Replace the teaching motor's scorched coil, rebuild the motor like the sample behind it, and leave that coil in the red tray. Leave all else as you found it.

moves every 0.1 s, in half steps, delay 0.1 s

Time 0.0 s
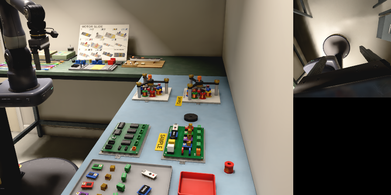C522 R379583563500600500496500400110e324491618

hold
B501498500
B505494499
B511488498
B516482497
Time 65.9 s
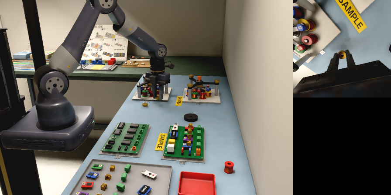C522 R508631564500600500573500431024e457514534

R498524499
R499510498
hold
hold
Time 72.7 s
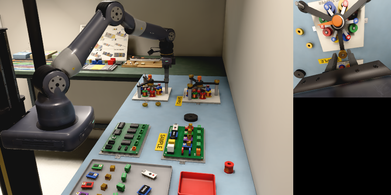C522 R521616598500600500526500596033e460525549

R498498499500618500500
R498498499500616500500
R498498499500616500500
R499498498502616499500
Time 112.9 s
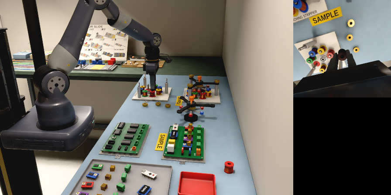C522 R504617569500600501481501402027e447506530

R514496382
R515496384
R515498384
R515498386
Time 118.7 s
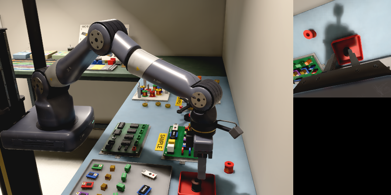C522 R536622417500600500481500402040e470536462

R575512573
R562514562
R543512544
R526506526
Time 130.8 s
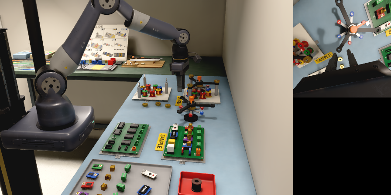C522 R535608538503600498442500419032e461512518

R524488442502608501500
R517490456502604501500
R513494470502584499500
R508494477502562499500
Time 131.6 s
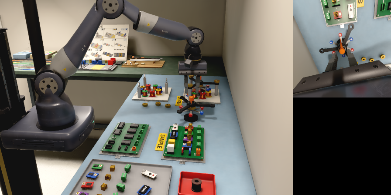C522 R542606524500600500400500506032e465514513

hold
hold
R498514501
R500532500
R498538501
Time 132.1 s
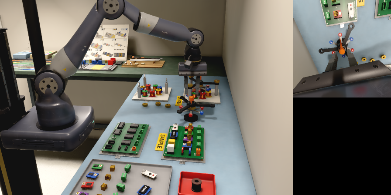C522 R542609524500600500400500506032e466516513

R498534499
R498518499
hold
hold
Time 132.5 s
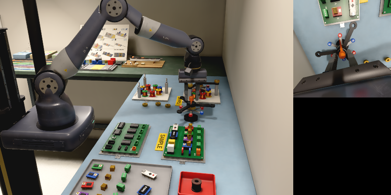C522 R542614525500600500400500506032e468517513

R498498499499500498468
hold
R498498499500500500500
hold
hold
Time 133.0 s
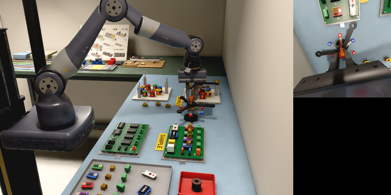C522 R542614525500600500400500506019e467517513

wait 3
R498486499
R496472501
R491454513
R483444529
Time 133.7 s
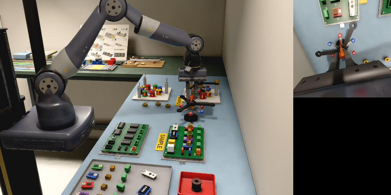C522 R542611525500600500400500506019e465515513

R470452551
R461466570
R455478578
R455484578
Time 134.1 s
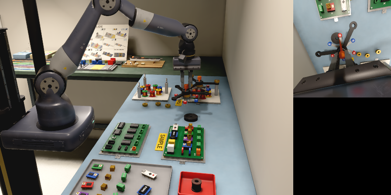C522 R535603538500600500400500506019e458510519

R455486578
R453488581
R453490581
R453490579
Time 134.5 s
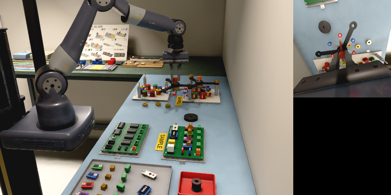C522 R525601556500600499400500506019e453508526

R453488579
R455488578
R455488580
R455490580
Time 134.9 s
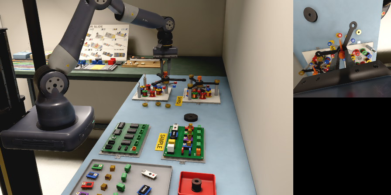C522 R515599574500600499400500506019e448508533

R455490580
R455490578
R456492576
R460500568
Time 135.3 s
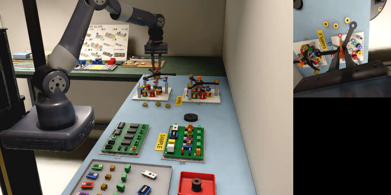C522 R505598592500600499400500506019e445509541

R469512554
R478522535
R490520517
R495516503
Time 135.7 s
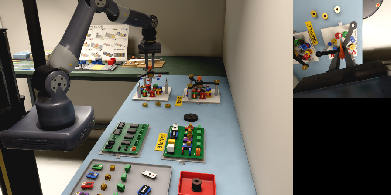C522 R499602603500600499400500506019e445512546

hold
R499498498
hold
hold
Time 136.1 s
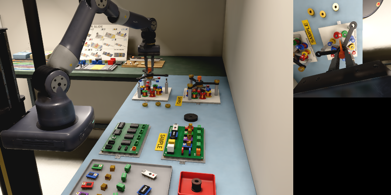C522 R499604603500600500400500506019e445512546

hold
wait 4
R498506499
R498514501
R500518500
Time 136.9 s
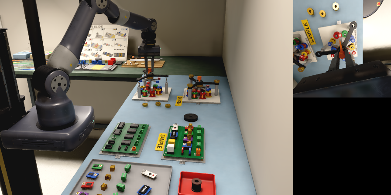C522 R499606603500600500400500506019e446513547

R499520498
R497522497
R497520497
R499516498
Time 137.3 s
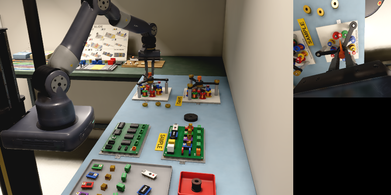C522 R499611603500600499400500506019e447515548

R499514498
hold
hold
R498502499500500500513
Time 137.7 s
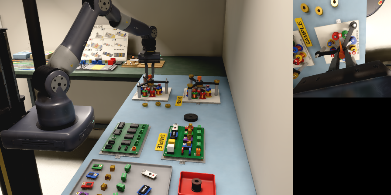C522 R499613603500600500400500506019e447515549

hold
hold
hold
hold
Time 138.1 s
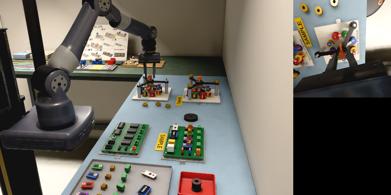C522 R499613603500600500400500506032e447515549

R499498498
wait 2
R499484498
R499462498500496500505
R499432496500480500500
R501414489502460499500
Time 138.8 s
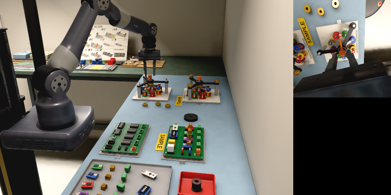C522 R499605603500600500400500499037e446513547

R514432459500438500500
R530464428500418500500
R537514414500410500500
R537552412498408501500
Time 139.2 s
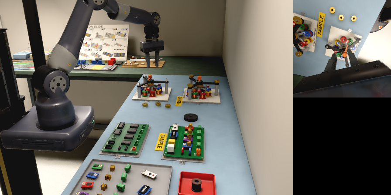C522 R505598590500600501416501445037e445508538

R537572414498408501500
R537574414500408500500
R535574414500408500500
R534574417499408498500
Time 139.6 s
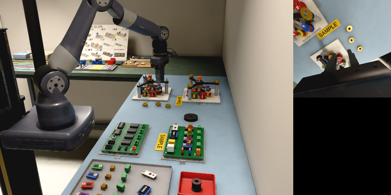C522 R514614571500600500470500405037e453511533

R530568428499406498500
R523556440498410499500
R514540461498428499500
R507528480500448500500
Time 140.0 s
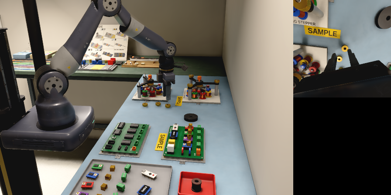C522 R519628559500600500534500406037e460515530

R502512491500472500500
hold
hold
hold
hold
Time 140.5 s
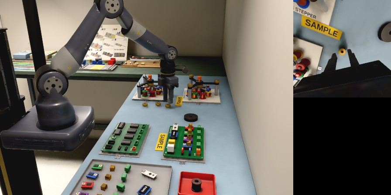C522 R520629558500600500545500411037e461516530

R498514499
R499528498
R499530498
R499526498
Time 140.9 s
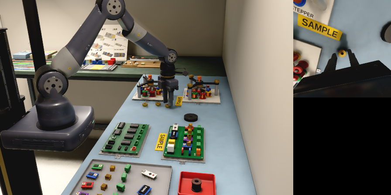C522 R520634558500600500545500411037e463518531

R497516497
hold
hold
R498498499500500500463
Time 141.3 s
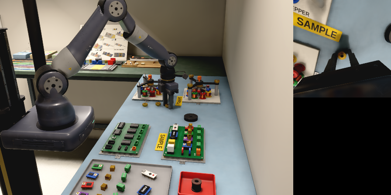C522 R520636557500600500545500411037e464519531

hold
hold
hold
hold
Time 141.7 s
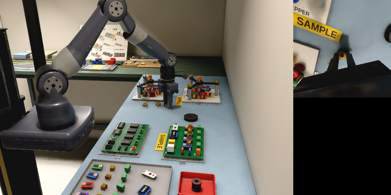C522 R520636558500600500545500411024e464519532

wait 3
R499492498
R500484500500496500500
R499472502500476500500
R498464509500452500500
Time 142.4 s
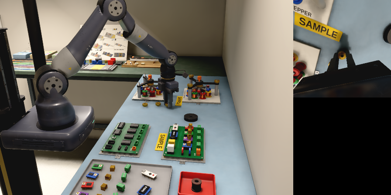C522 R520633558500600500552500414024e463518531

R500456523500426500500
R499450535500404500500
R498450548500394500500
R500456556500392500500
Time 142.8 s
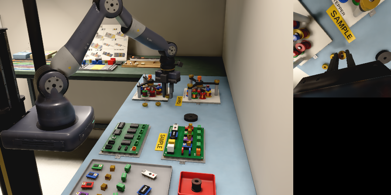C522 R520623565500600500594500465024e459515533

R500460562500390500500
R500462562500392500500
R500464562500392500500
R500466562500392500500
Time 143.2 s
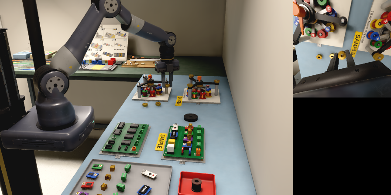C522 R520615580500600500589500546024e458517538

R500468564500392500500
R502470562500392500500
R500478554500390500500
R500486546500396500500
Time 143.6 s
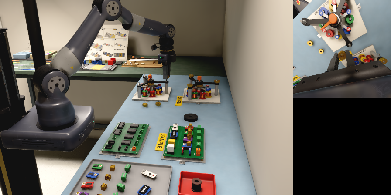C522 R521609593500600500527500596024e458520545

R500500533500416500500
R499512521500438500500
R498514509502466499500
R498508501
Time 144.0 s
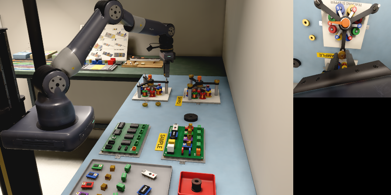C522 R521611599500600500479500598024e459524548

hold
R499500498
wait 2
R498500499
R498506499
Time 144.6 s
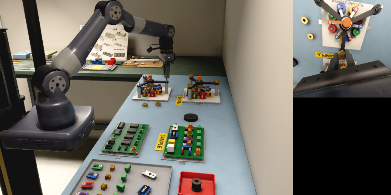C522 R521612599500600500479500598024e459524548

R498516499
R498524499
R498516499
hold
